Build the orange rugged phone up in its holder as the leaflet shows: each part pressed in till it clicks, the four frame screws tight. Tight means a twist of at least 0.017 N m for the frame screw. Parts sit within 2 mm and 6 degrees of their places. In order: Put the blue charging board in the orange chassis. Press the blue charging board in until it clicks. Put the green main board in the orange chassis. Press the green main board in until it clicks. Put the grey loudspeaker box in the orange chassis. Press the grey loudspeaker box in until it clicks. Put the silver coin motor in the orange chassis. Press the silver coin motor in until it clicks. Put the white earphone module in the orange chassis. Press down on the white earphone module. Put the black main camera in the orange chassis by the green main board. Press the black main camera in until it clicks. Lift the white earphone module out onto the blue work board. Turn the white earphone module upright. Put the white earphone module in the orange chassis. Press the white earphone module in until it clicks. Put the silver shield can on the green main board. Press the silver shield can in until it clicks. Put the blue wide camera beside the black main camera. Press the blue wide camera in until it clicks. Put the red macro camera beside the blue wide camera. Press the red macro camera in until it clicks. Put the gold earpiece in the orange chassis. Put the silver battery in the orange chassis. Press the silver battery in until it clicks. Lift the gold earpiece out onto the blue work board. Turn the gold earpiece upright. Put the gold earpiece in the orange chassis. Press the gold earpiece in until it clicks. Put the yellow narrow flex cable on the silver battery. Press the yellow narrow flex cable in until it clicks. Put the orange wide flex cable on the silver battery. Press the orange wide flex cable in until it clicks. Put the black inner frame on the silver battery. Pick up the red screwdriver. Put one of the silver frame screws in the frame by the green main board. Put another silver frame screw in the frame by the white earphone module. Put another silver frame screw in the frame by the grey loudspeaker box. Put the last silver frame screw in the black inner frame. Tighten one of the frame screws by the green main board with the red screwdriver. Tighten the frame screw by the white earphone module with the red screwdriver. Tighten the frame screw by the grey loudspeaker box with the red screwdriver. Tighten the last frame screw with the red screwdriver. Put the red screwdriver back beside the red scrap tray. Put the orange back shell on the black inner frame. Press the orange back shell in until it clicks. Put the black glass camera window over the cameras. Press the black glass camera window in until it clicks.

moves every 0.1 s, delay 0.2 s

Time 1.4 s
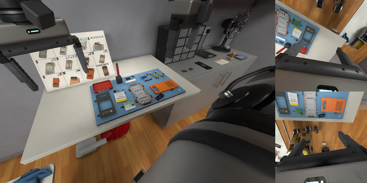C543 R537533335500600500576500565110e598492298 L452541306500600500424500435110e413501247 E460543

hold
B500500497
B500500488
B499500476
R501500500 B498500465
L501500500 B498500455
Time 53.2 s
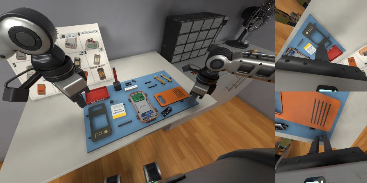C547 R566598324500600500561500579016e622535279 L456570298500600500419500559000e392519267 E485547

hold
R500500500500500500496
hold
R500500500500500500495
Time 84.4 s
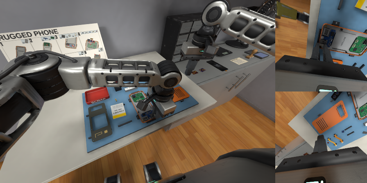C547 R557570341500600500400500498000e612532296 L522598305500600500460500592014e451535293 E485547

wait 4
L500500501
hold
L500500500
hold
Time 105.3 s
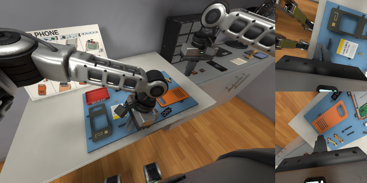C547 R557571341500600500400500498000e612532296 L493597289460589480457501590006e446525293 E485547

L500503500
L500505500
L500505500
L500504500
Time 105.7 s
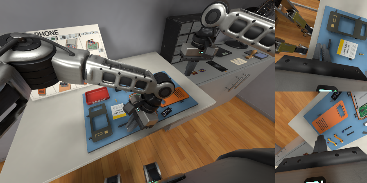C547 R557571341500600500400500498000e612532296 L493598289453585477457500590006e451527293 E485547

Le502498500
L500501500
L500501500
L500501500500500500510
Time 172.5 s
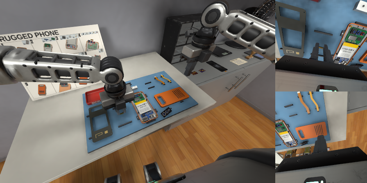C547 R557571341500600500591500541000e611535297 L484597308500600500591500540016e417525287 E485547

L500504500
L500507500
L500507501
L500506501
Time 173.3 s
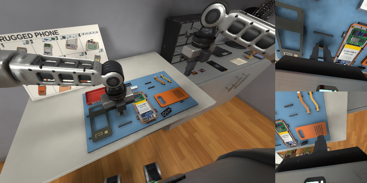C547 R557571341500600500591500541000e611535297 L484600308500600500591500540016e417527287 E485547

hold
hold
L501497500
L501493500501500501500
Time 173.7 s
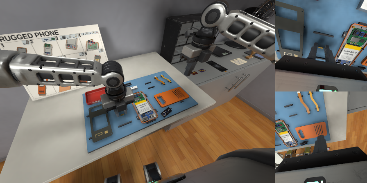C547 R557571341500600500591500541000e611535297 L484600308500600500591500540025e417527287 E485547

L500492500507500504500
L500494500515500507500
L499495500522500510500
L499496501527500512500
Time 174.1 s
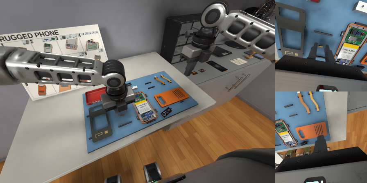C547 R557571341500600500591500541000e611535297 L484597308496600508591500540025e418525287 E485547

L500496501530500513500
L500496501530500513500
L500496500529499513500
L500496499527499512500
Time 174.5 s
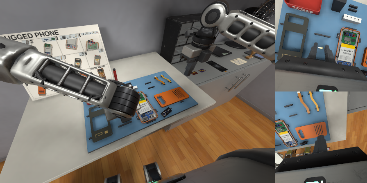C547 R557571341500600500591500541000e611535297 L484596308479586547591500540025e428518290 E485547

L501497499522500510500
L501499499516500507500
L500500499509500504500
hold
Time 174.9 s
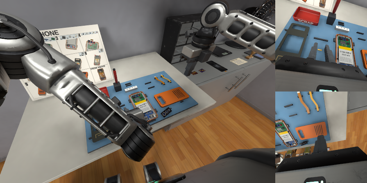C547 R557571341500600500591500541000e611535297 L484594308467558574591500541025e448519293 E485547

hold
hold
L500505500
L500510500
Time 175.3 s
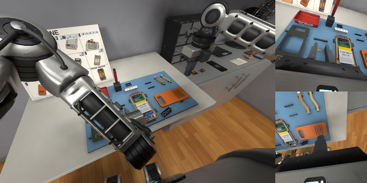C547 R557571341500600500591500541000e611535297 L484594308466554577591500541025e453521293 E485547

L500510500
L500508500
L499505500
L499503500
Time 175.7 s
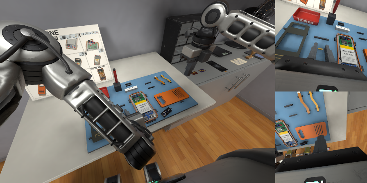C547 R557571341500600500591500541000e611535297 L484598308465554577591500541025e453523293 E485547

hold
hold
L500500500500500500493
hold
hold
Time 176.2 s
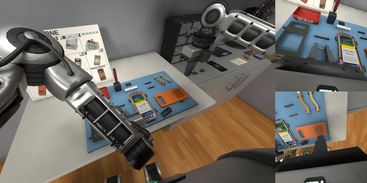C547 R557571341500600500591500541000e611535297 L484599308465554577591500541025e454524293 E485547

hold
L500501500500500500496
hold
hold
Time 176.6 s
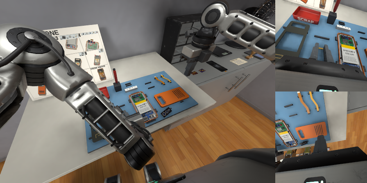C547 R557571341500600500591500541000e611535297 L484599308465554577591500541018e454524293 E485547

hold
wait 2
L500499500e501494500
L500497500e502495499
L500495500
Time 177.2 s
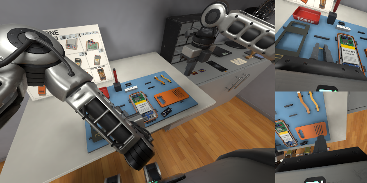C547 R557571341500600500591500541000e611535297 L484599308465554577591500541016e454524293 E485547

L500494500499500499500
L499496501493500497500
L499500501486500494500
L499501501481500492500
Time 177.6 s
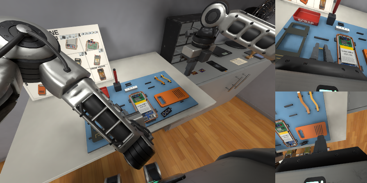C547 R557571341500600500591500541000e611535297 L484597308466556576591500541016e453522293 E485547

L500500501478500490500
L500500501475500488500
L500501501473500488500
L500502501473500488500
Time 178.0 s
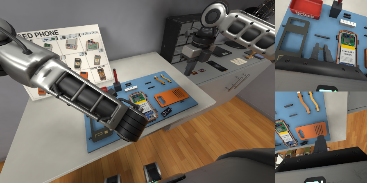C547 R557571341500600500591500541000e611535297 L484597308475580555591500541016e439517292 E485547

L500502500473500488500
L500502499474501488500
L500502500477501489500
L500502500480500491500
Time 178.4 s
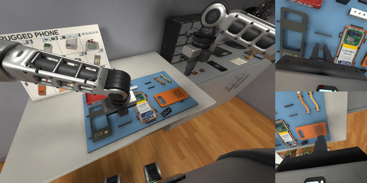C547 R557571341500600500591500541000e611535297 L483597308492598518591500541016e422519288 E485547

L501502499483500493500
L501501499490500496500
L500501500
L499503500
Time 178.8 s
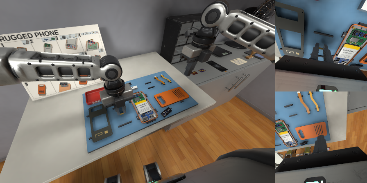C547 R557571341500600500591500541000e611535297 L484598308505599490591500541016e416526287 E485547

L499505500
L500505500
L500504500
hold
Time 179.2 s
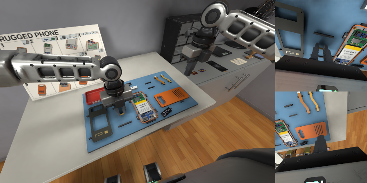C547 R557571341500600500591500541000e611535297 L484599308505599489591500541016e416528287 E485547

L500501500
L500501500
L500501500500500500503
hold
L500500500500500500506
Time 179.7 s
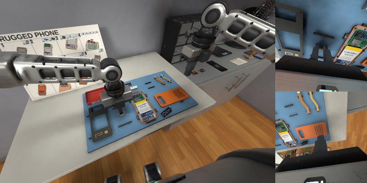C547 R557571341500600500591500541000e611535297 L484600308505599489591500541016e416528287 E485547

hold
hold
L500497500
L500493500e501492500
L500488500
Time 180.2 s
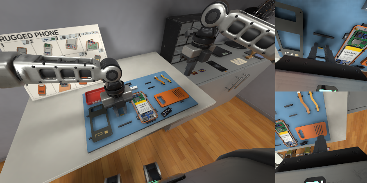C547 R557571341500600500591500541000e611535297 L484600308505599489591500541025e416528287 E485547

L500485500
L500489500
hold
hold
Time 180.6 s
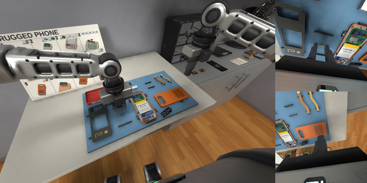C547 R557571341500600500591500541000e611535297 L484596308505599489591500541025e416525286 E485547

L500500500
L500500500501500500500
L500500500507500503500
L500500500514501506500
L500500500520501509500
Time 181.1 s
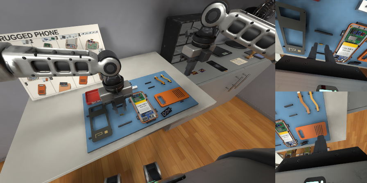C547 R557571341500600500591500541000e611535297 L484594308505599490591500541025e416524286 E485547

L500500501525500511500
L500499501527500511500
L500499501527501511500
L499499501526500511500
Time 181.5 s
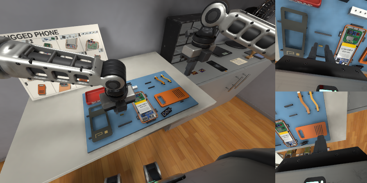C547 R557571341500600500591500541000e611535297 L484595308492598518592500540025e420518287 E485547

L500499501526500511500
L500498500526500511500
L500498499525500511500
L501500498520500509500
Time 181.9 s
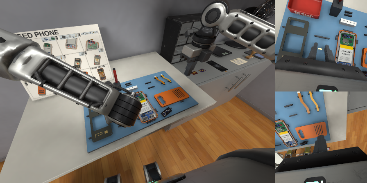C547 R557571341500600500591500541000e611535297 L483594308477580555592499539025e435514290 E485547

L501501498514500507500
L500501499508500504500
hold
hold
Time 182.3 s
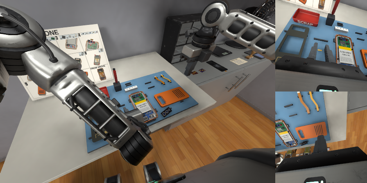C547 R557571341500600500591500541000e611535297 L484594308468556576592500539025e452517292 E485547

hold
L500505500
L500509500500499500500
L500510499
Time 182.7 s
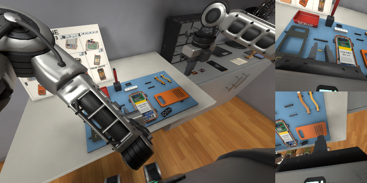C547 R557571341500600500591500541000e611535297 L484594308467554578592500539025e453518292 E485547

L500508499
L500505500
L500503500
hold
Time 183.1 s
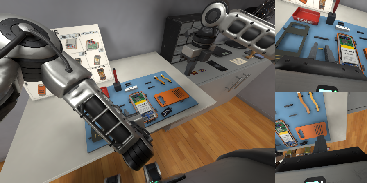C547 R557571341500600500591500541000e611535297 L484598307467554577592500540025e455521293 E485547

hold
L500500500500499500493
hold
hold
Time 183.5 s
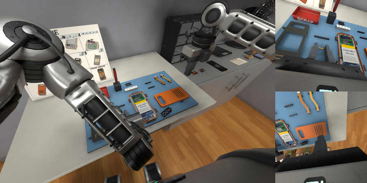C547 R557571341500600500591500541000e611535297 L484598308467554578592500540025e455522293 E485547

hold
L500500500499500500496
hold
hold
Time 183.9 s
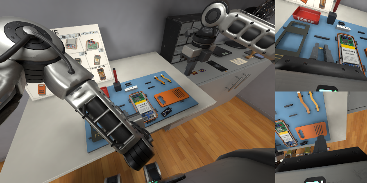C547 R557571341500600500591500541000e611535297 L484598308466553577591500540018e455522293 E485547

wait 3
L500499500
L500497500
L500495500
L500494500499500499500
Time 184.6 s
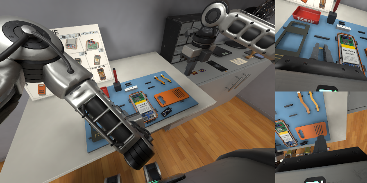C547 R557571341500600500591500541000e611535297 L484598307466554577591500540016e455522293 E485547

L500497501493500497500
L499500502487500494500
L499501502481500492500
L499500501477500490500
